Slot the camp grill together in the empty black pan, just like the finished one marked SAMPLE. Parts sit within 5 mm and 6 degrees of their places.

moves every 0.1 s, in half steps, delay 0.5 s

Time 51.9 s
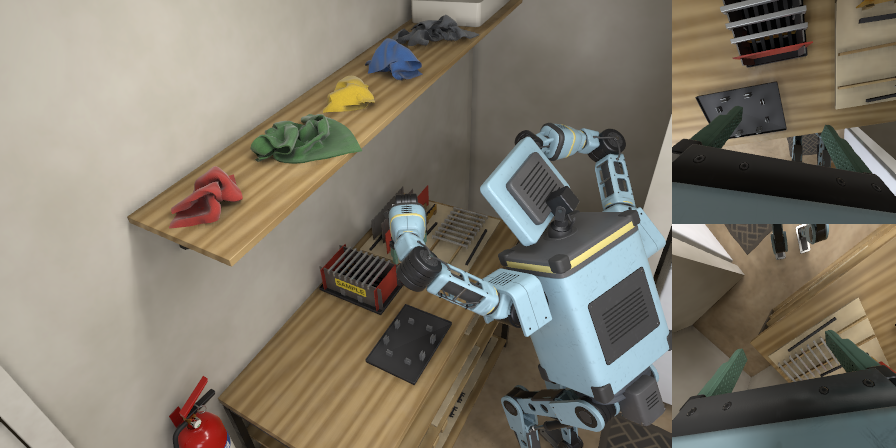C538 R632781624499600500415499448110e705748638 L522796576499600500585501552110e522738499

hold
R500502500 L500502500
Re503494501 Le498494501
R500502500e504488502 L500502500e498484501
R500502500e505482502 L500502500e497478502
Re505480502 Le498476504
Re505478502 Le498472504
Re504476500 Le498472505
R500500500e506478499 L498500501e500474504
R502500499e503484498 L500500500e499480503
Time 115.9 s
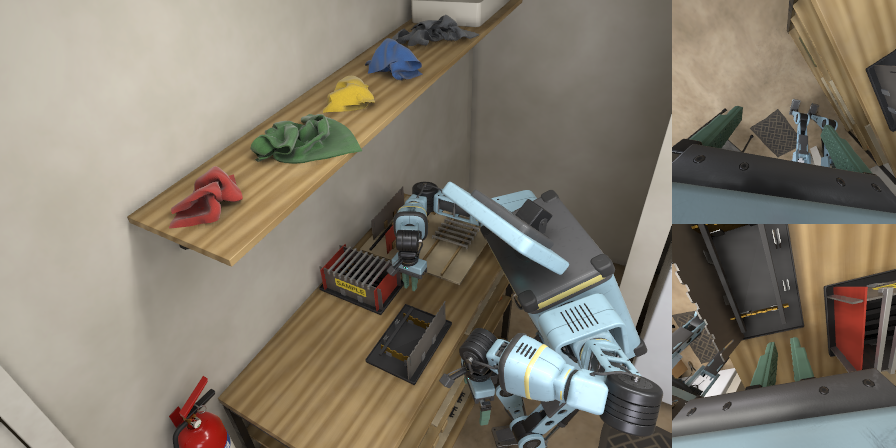C538 R520820564499600499418500557020e545778635 L547796431499600500490500599110e609732385

R489500607
R489500607
R488500605
R488500605
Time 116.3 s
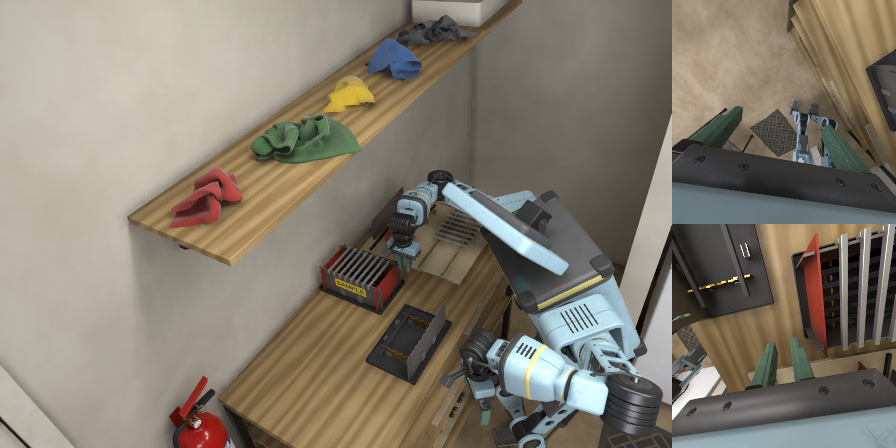C538 R517820591499600499418500557020e565777652 L547796431499600500490500599110e609732385

R488500605
R491500606
R490500604
R488498605
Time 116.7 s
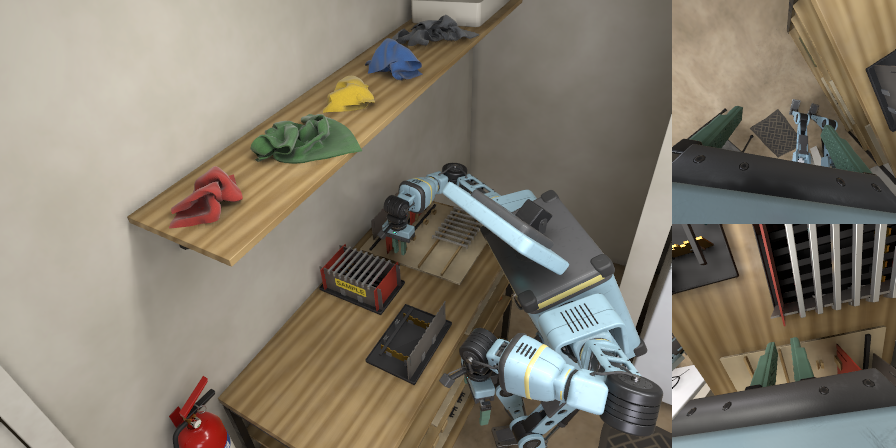C538 R515820615499600499418500557020e579776659 L547796431499600499490500599110e609732385

R488500605
R489500607
R489500607
R488500605
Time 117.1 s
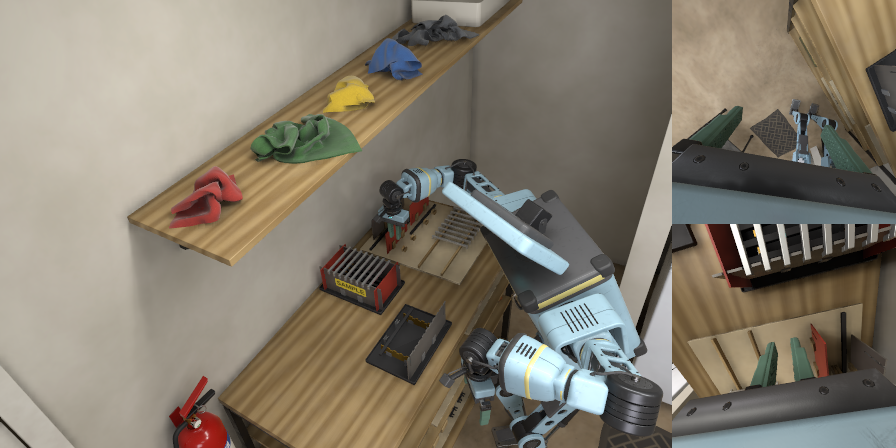C538 R513820635499600499418500557020e585775661 L547796431499600499490500599110e609732385

R488500605
R488500605
R489504603e457496490
R489508587
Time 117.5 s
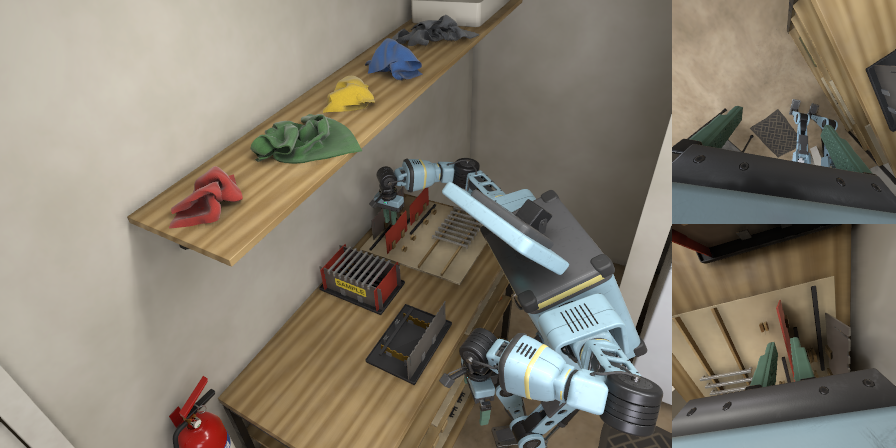C538 R511820659499600499418500557020e588775662 L547796431499600499490500599110e609732385

R491510565
R494512538
hold
hold
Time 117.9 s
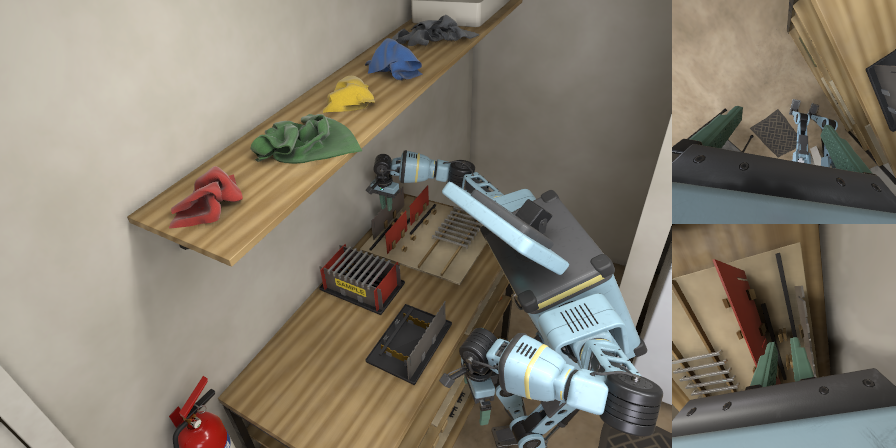C538 R509821685499600498418501557020e581775660 L547796431499600499490500599110e609732385

hold
hold
R498526501
R497550499502502499500
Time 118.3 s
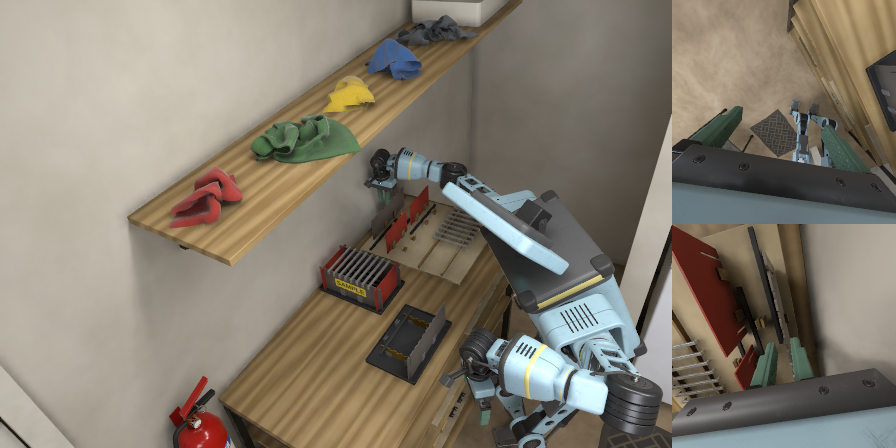C538 R508823695499600498418500557020e575775657 L547796431499600499490500599110e609732385

R499554498
R499544498
R502526499501500502500
hold
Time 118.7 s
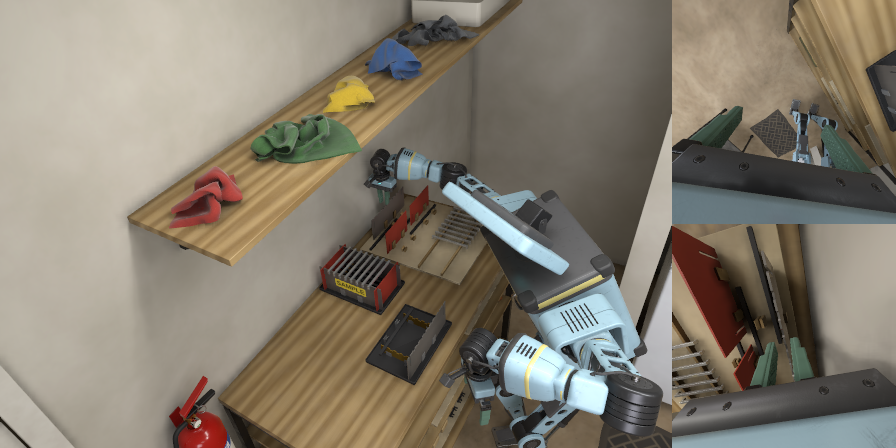C538 R507823695499600499418499557020e575775657 L547796431499600499490500599110e609732385

hold
R498498501500500500480
hold
R500500500
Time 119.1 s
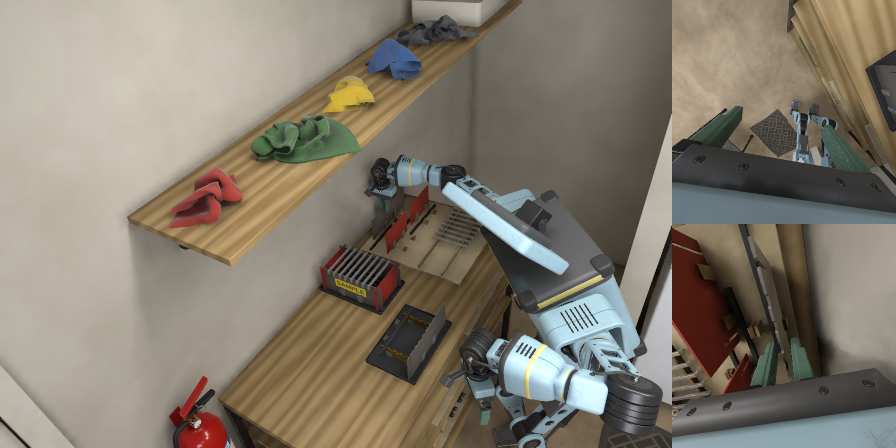C538 R507834694499600500418499558020e576778658 L547796431499600499490500599110e609732385

hold
hold
hold
R500478500
